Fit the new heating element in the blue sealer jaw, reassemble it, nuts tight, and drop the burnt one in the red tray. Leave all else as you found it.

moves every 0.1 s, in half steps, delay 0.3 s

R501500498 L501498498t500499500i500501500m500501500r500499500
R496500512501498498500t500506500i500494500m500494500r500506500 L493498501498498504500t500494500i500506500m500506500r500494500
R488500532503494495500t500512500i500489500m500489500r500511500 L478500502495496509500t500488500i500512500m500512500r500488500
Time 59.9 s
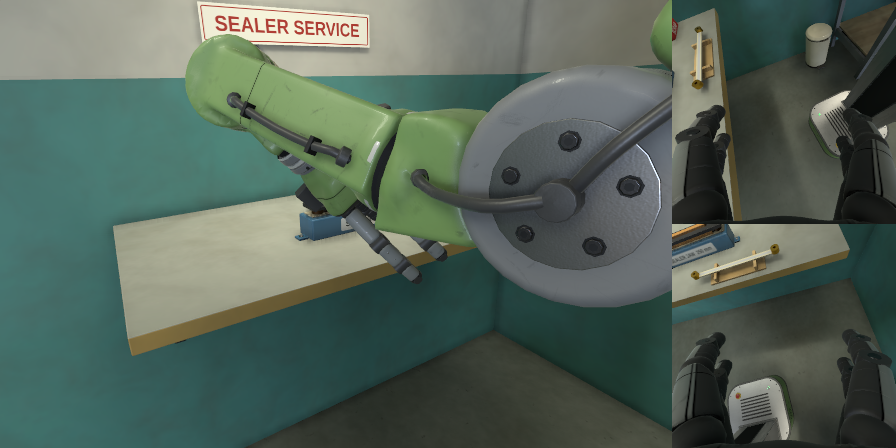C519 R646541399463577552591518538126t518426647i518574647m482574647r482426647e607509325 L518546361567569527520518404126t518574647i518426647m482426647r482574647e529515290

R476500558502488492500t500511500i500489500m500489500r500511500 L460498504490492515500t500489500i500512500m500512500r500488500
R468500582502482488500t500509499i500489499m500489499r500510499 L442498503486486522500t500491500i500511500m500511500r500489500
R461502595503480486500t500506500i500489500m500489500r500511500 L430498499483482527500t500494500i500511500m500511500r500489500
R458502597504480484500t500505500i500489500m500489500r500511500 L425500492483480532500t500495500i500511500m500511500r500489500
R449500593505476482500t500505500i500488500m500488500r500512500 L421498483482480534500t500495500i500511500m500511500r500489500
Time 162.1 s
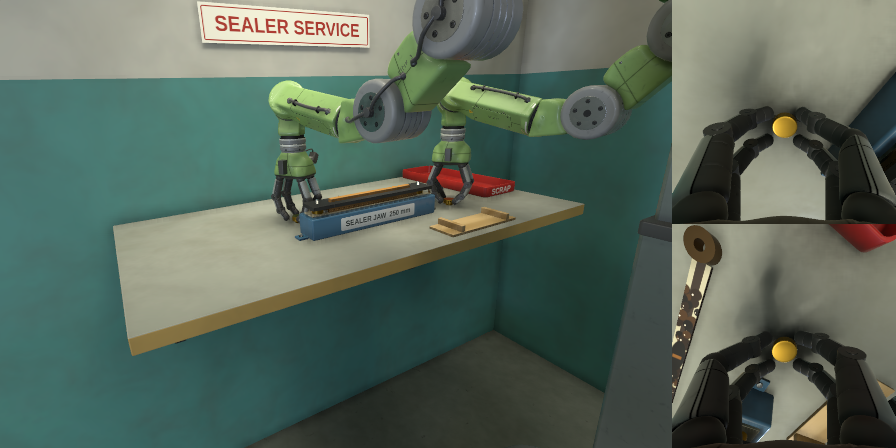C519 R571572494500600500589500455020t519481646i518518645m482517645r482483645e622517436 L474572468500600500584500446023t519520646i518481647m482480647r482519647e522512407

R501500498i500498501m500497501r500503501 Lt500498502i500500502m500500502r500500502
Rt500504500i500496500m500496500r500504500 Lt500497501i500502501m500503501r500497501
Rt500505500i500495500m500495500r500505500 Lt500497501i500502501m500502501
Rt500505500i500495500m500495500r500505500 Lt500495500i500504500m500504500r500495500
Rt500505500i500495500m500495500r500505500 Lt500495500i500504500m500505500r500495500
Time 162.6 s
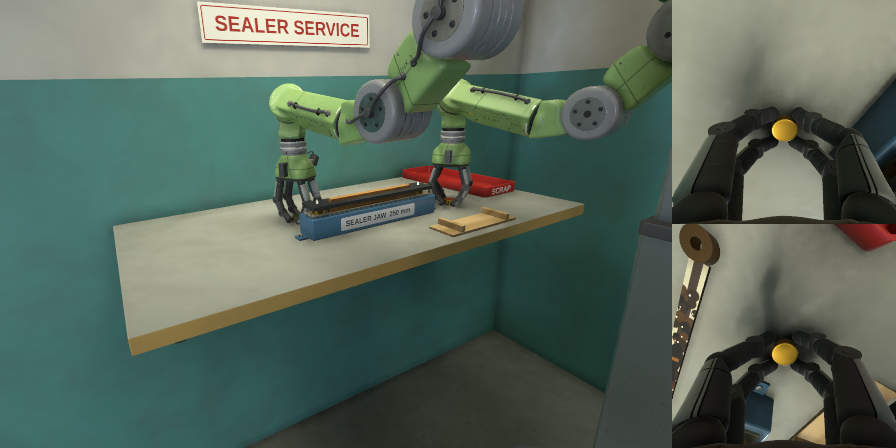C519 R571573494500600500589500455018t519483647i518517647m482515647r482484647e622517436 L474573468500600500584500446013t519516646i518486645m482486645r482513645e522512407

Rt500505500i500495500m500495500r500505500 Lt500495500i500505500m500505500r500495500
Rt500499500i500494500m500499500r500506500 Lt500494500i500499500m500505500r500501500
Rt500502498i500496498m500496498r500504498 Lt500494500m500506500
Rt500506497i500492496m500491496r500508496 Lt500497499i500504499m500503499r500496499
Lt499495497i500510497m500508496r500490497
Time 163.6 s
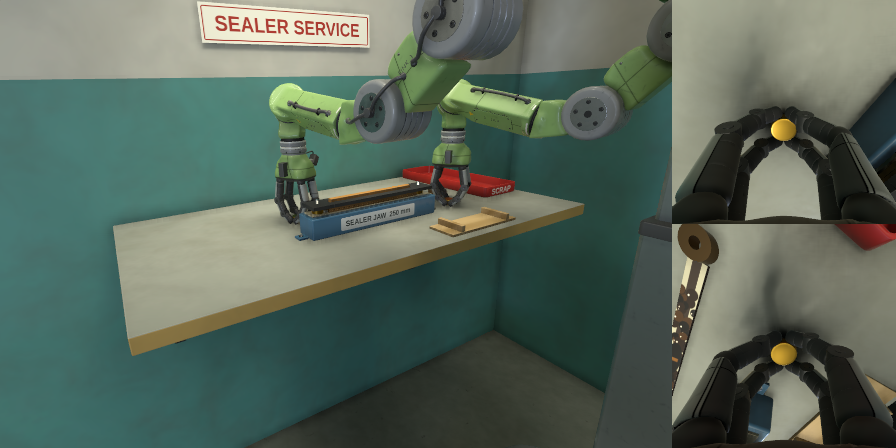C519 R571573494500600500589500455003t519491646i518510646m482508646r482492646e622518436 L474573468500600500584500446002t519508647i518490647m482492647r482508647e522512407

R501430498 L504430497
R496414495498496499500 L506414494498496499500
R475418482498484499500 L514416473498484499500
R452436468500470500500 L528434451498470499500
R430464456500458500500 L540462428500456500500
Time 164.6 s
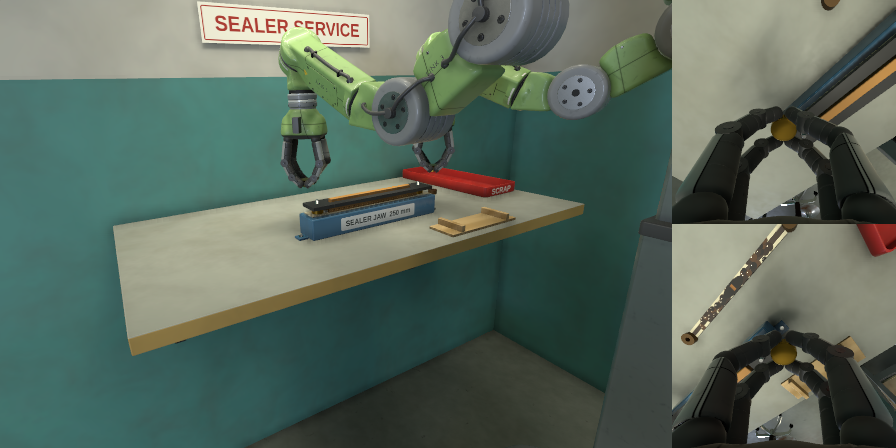C519 R555549484501600501599500487003t519491646i518510646m482508646r482492646e614508438 L483548452499600501598501478002t519509646i518490647m482492647r482508647e528512397

R496512495499496502500 L506514492
R501504498 L504504497
L504500497500500500500
L504498497
hold
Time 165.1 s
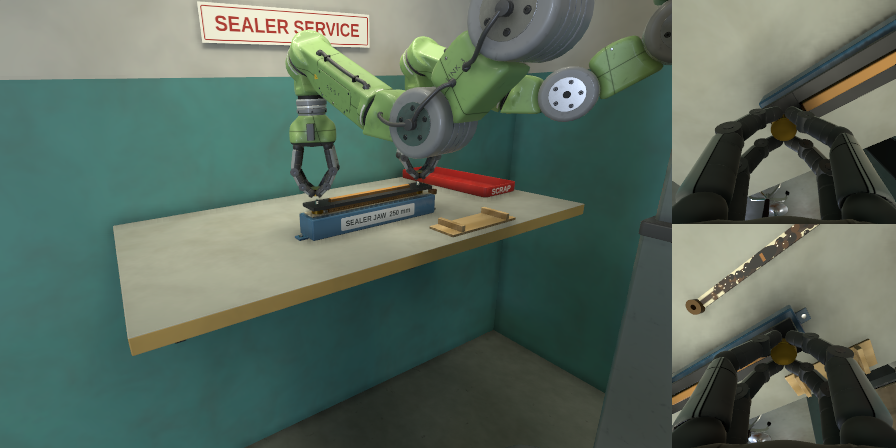C519 R547551480500600500600500503003t519491646i518510646m482508646r482492646e609509438 L487551444500600499600500496002t519509646i518490647m482492647r482508647e534516390

hold
hold
R502504501 L502506501e500498500
R504512502 L502512501
R504514502 L503514499
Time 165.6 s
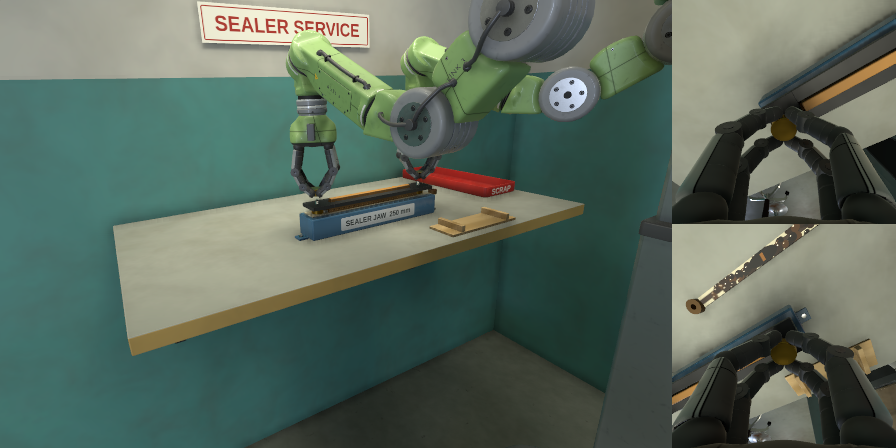C519 R547552479500600500600500503003t519491646i518510646m482508646r482492646e609509438 L487551444500600500600500496002t519509646i518490647m482492647r482508647e534516389

R503512499500504500500 L503510499502504501500
R501506498500530500500 L503506499500530500500
R503504499500562500500e500504500 L500500500500562500500
R502498501502590501500 L502498501500590500500
R502498501500608500500 L503500499500606500500
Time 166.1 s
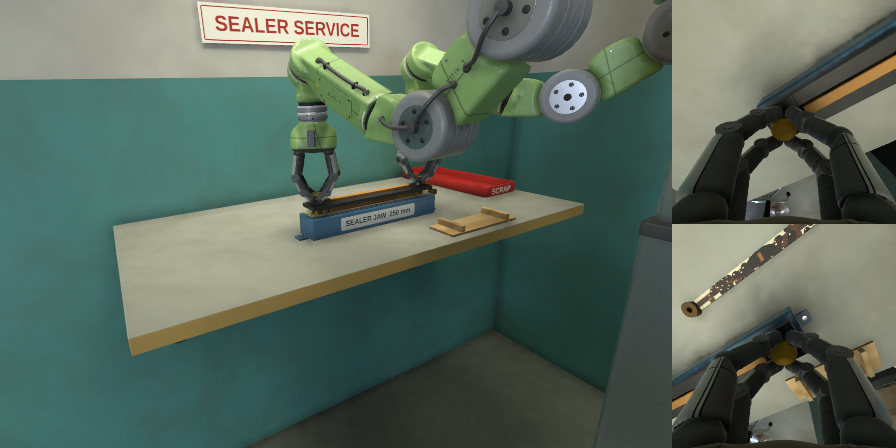C519 R547554480500600500600500502003t519491646i518510646m482508646r482492646e609510438 L487554444500600500600500495001t519508646i518491646m482492647r482508647e534517389

R503498499500616500500 L503500499500616500500
R503500499500618500500 L503498499500618500500
R503500499500618500500 L503498499500618500500
R503498499500618500500t499503499m501491497 L503500499500618500500
R503498499500618500500 L503500499500618500500
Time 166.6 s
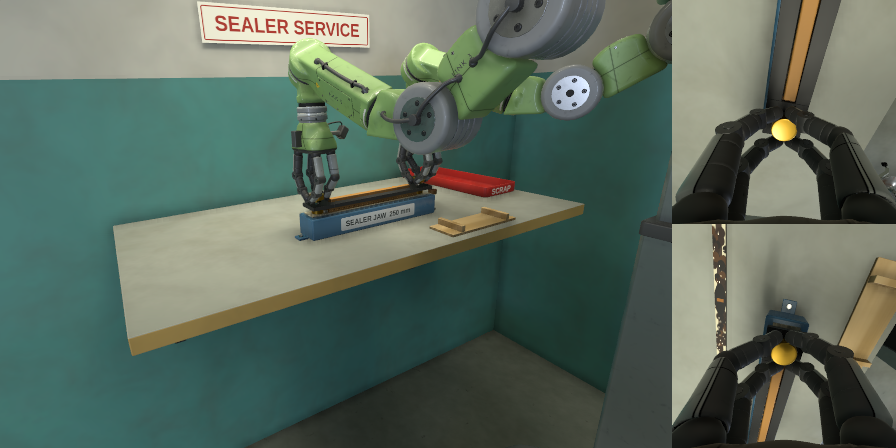C519 R547555480500600500569500428002t519491646i518509646m482508646r482492646e610508437 L487555444500600499564500423001t519508646i518491646m482492646r482508647e535514388

R503500499500618500500 L503498499500618500500
R503500499500618500500 L503498499500616500500
R503500499500618500500 L503500499500618500500
R503500499500618500500 L501498498500618500500
R503498499500618500500t499504498i501495498m501492496 L501498498500618500500
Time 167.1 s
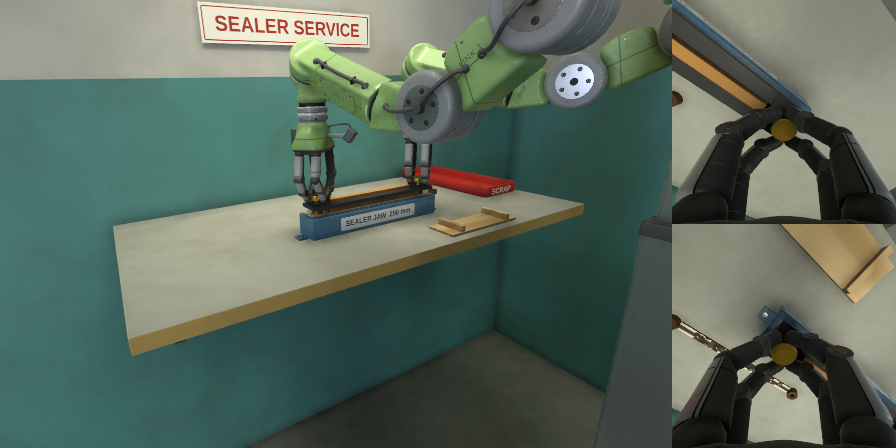C519 R547555480500600500468500405002t519491646i518509646m482508647r482492646e611503437 L487555444500600500462500408001t519508646i518491646m482492646r482508647e536510387

R503498499500618500500 L503500499500618500500
R503500499500618500500 L503498499500618500500
R503500499500618500500e500492500 L501498498500618500500
R503498499499618502500 L501500498502618501500
R503498499499618502500 L501500498502618501500
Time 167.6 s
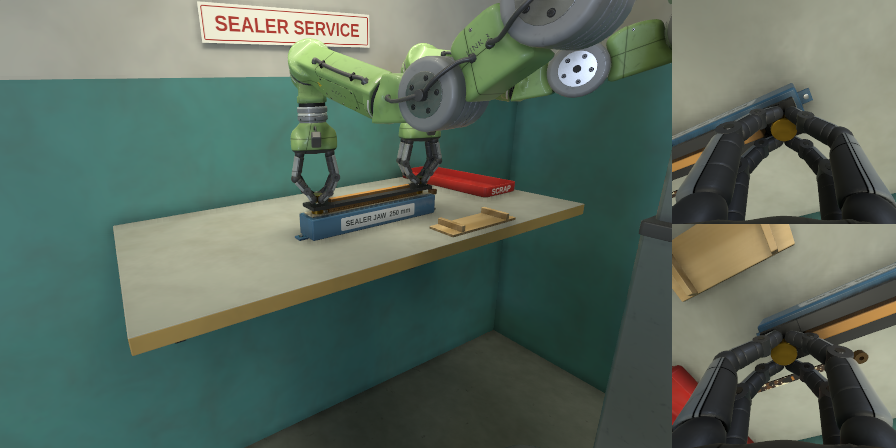C519 R547555480500600500401500485002t519491646i518509646m482508647r482492646e611498436 L487555444500600500400500491001t519508646i518491646m482492646r482508647e536506387

R503498499500616500500 L501498498500616500500
R501500498500616500500 L501498498499616502500
R501500498500618500500 L501500498499618502500
R503498499500618500500 L501500498500618500500
R503498499500618500500e500496500 L500498500500618500500e499494502
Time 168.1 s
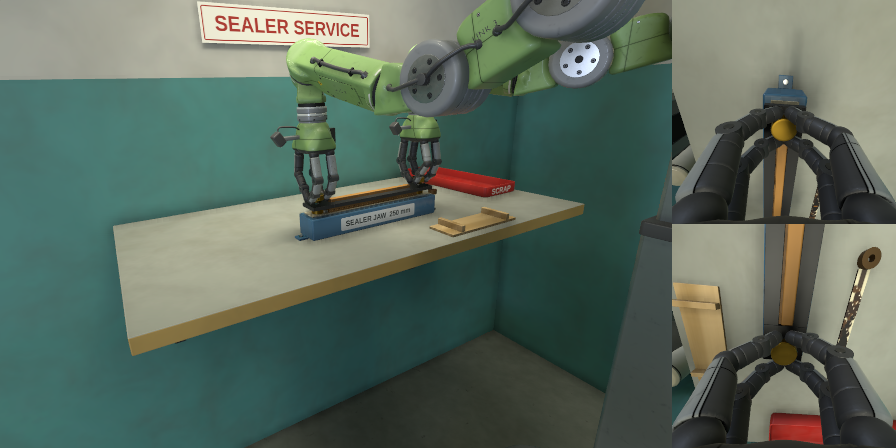C519 R547555480500600500449500586002t519491646i518509646m482508646r482492646e611494436 L487555444501600500455500589001t519508646i518491646m482492646r482508647e537501386

R501498498500618500500 L500498500500618500500
R501498498500616500500e500502500 L500498500500616500500
R502500501500598500500 L500500500502598501500
R502498501500574500500e500504500 L501498498502574501500
R501498498503542499500 L500498500500542500500
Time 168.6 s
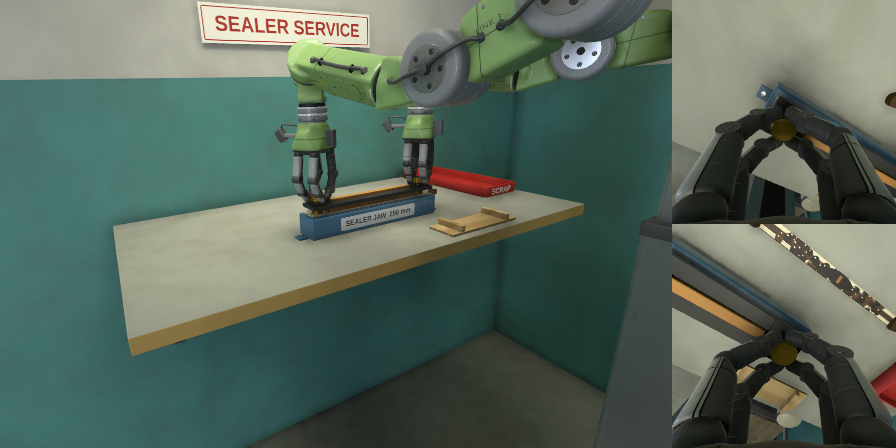C519 R547555480500600499553501585002t519491646i518509646m482508646r482492646e611491436 L487555444500600499558500581001t519508646i518491646m482492646r482508647e537498386

hold
R502498501500502500500 L502498501500502500500
hold
hold
R500496500t500503499i500497499m500493497r500506497 L500496500
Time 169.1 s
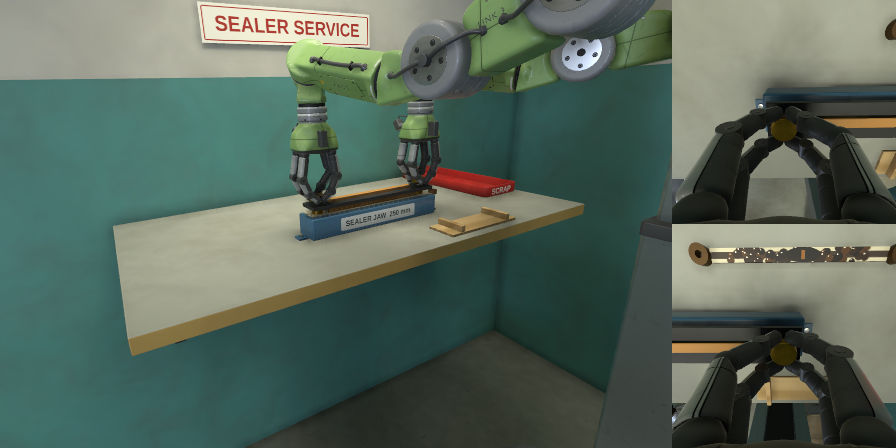C519 R547555480500600500585500553002t519491646i518509646m482508646r482492646e611492436 L487555444500600499588500547001t519508646i518491646m482492646r482508647e537496386

R500494500t500501500i500499500m500498499r500502499 L500494500t500498499i500504498m500504498r500495498
R502492501t500499500i500501500m500501500r500499500 L502492501t499504500i500497499m500496499r500503499
R503490499t500499500m500501500r500499500 L502490501t499508501i500493500m500491500r500508500
R501490498t500498500i500502500m500502500r500498500 L500488500t499508500i500493500m500491500r500509500
R501490498500496500500t500498500i500502500m500502500 L501490498500496500500t500506500i500494500m500493500r500508500
R502494501500470500500t500494499i500505499m500506499r500494499 L504498497500470500500t500502500i500497500m500496500r500504500
R502498501500440500500t500495500i500506499m500507499r500493499 L503500499500442500500i500499500m500499500r500501500
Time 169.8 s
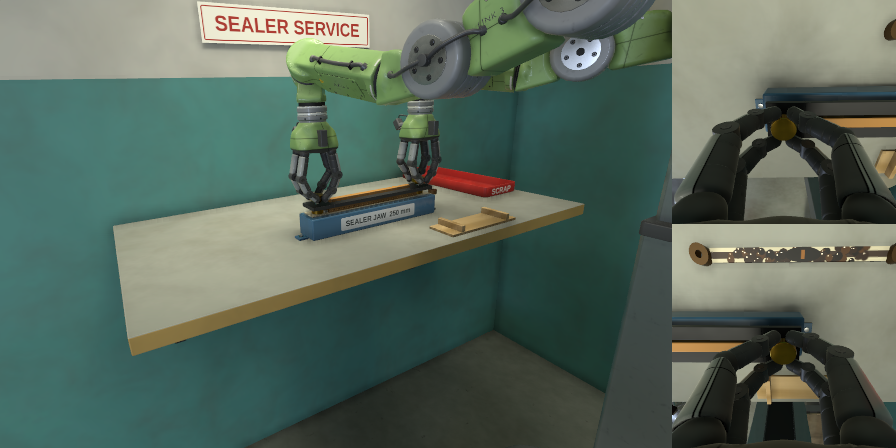C519 R548554480500600500585500553005t519489646i518510646m482510647r482490647e611491436 L487554444500600499588500547008t518512646i518488646m482489646r482511646e537496386

R503500499500410500500i500504500m500507500r500493499 L503500499500414500500r500499500
R502500496500392500500m500503501r500497500 L501498498500396500500m500501500
R502500496500386500500m500500501 L504498497500388500500
R503500499500382500500m500499500r500501500e499522502 L503498499500384500500e499508502
R503498499500382500500r500501500 L503498499500384500500
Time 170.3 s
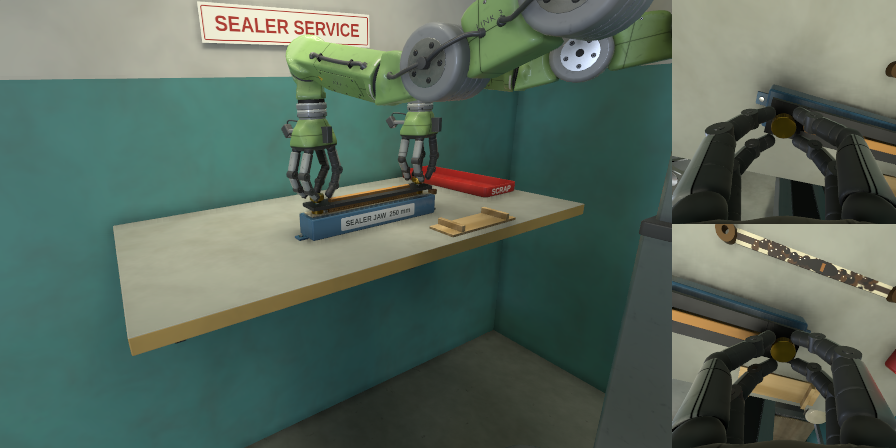C519 R547553480500600500565500576016t519484646i518516646m482516646r482484646e611492436 L487553445500600500570500571018t518517647i518483646m482482646r482518647e537497386

R503498499500382500500 L501500498500384500500
R501498498500384500500 L501498498499386502500
R501500498500382500500 L503500499500386500500
R503500499500382500500 L503498499500386500500
R503500499500382500500 L503498499500386500500
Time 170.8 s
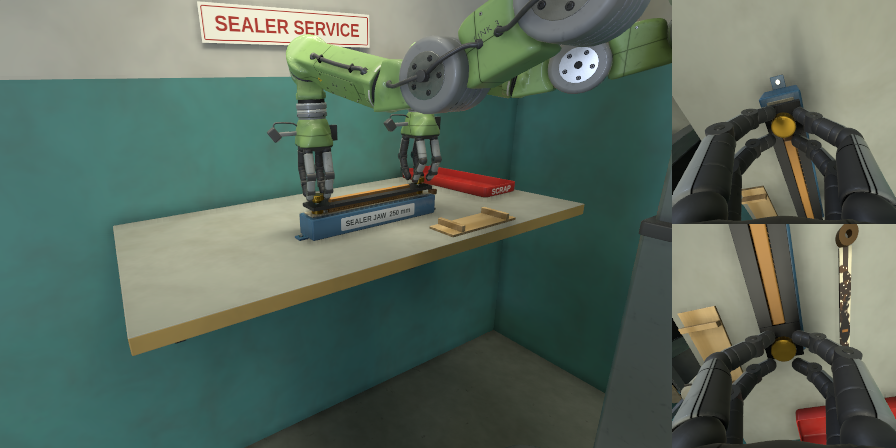C519 R547553480500600500454500589018t519483646i518517646m482517646r482483646e611497436 L487553444500600500464500593018t518517647i518483646m482483646r482517646e537501386

R503498499498384499500 L503498499500386500500
R503498499500384500500 L503498499500386500500
R501500498500382500500 L501500498500384500500
R501500498500382500500 L501500498500384500500
R503498499500382500500 L501498498500386500500
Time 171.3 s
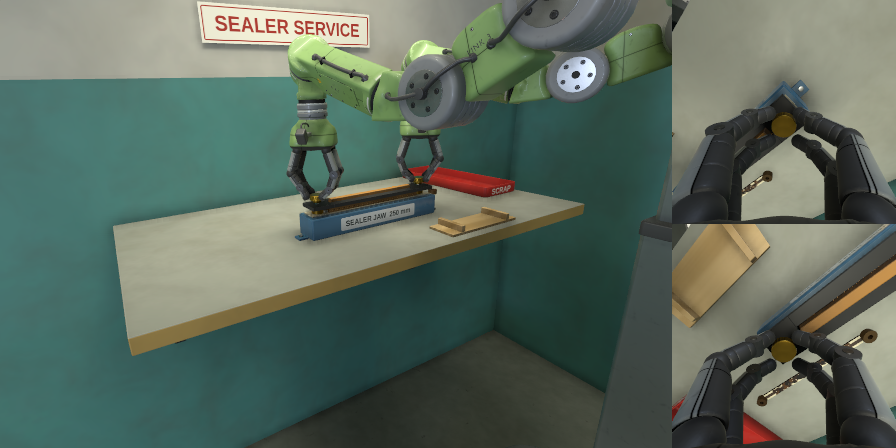C519 R547553480500600500400500501018t519483646i518517646m482517646r482483646e611501437 L487553444500600501401500514018t518517647i518483646m482483646r482517646e536506387

R503498499500382500500 L503498499500386500500
R503498499500384500500 L503498499500386500500
R501498498500382500500 L503500499500386500500
R503500499500382500500 L501498498500386500500
R503500499500384500500 L501498498500386500500e495506504
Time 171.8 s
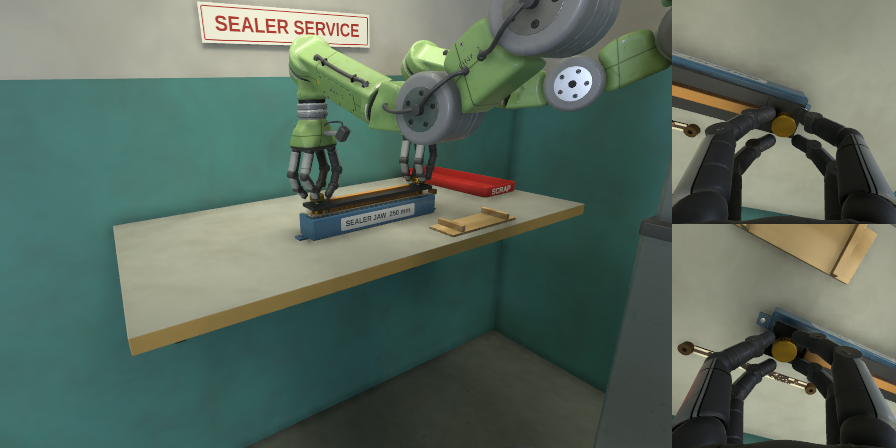C519 R547553480500600500453500412018t519483646i518517646m482517646r482483646e610505437 L487553444499600500440500420018t518517647i518483646m482483646r482517646e536511388

R501498498502384501500e496508503 L501498498500386500500e496500503
R501498498502382501500e500500500 L503498499500384500500e499498502
R503498499500382500500e500496500 L503498499500384500500e499496502
R504500497500386500500t500502500i500498500m500498500r500502500 L503500499500390500500t500497500i500502500m500502500r500498500
R503504499500404500500t500505500i500496500m500495500r500504500 L503504499502406501500t500495500i500504500m500504500r500495500
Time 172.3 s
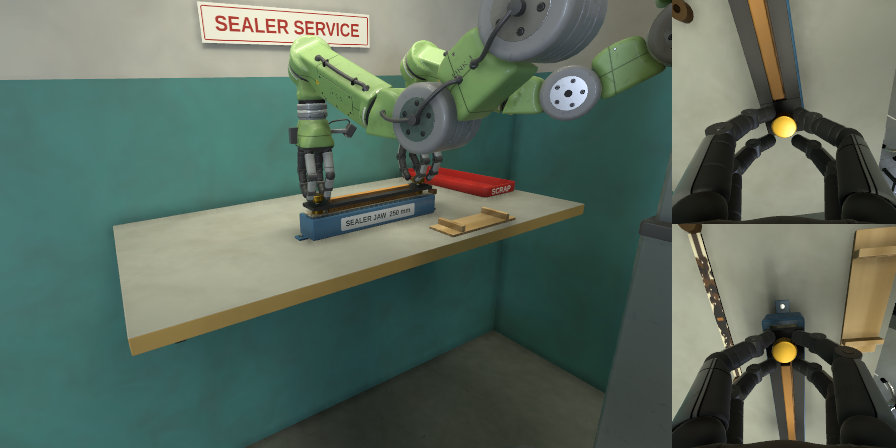C519 R547553480500600500556500417018t519483646i518517646m482517646r482483646e609508437 L487553444500600499540499408018t518517647i518483646m482483646r482517646e535514389

R501510498500426500500 L501508498502430501500t500495500
R503506499500458500500t500505500i500496500m500495500r500504500 L501506498500462500500t500495500i500504500m500504500r500495500
R503502499t500504500i500496500m500495500r500504500 L501500498500486500500t500495500i500504500m500504500r500495500
Rt500504500i500496500m500495500r500504500 L503498499t500501500i500504500m500504500r500500501
R503498499500506500500i500496500m500501500r500505500 L503498499500506500500t500501499i500504500m500501500r500501499
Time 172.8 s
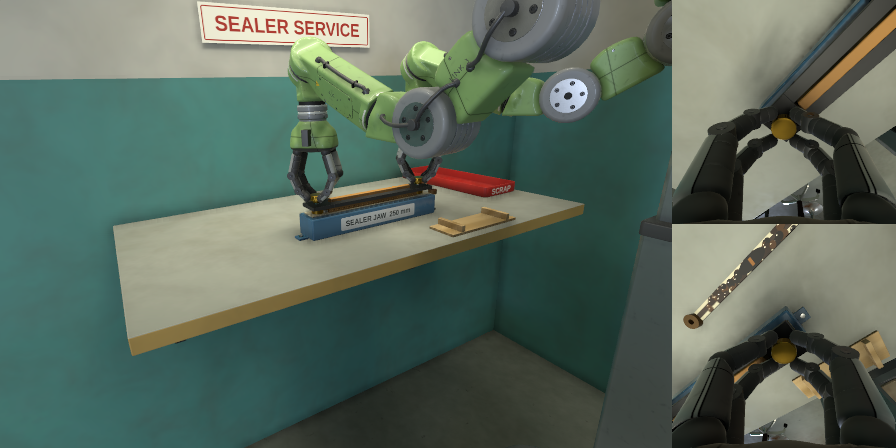C519 R547554480500600500600500495011t519487646i518514646m482514647r482486646e609510438 L487554444500600500597500475011t518513647i518485646m482486646r482514647e535516389

R501498498500528500500t500499500i500495500r500505500 L501500498500530500500t500497499i500501500m500502500r500497499
R501500498500556500500i500495500r500506500 L501500498500556500500t500492498i500506498m500506498r500491497
R503500499500584500500i500494500r500506500e500496500 L503498499500582500500t500492498i500507497m500507497r500489496e504482497
R503500499500602500500t499504499i500496498m500495498r500504498 L503498499500602500500i500508496m500507496
R503500499500610500500t499508497i500491495m500490496r500509495 L500498500500610500500t500495497i500508496m500507496r500491496
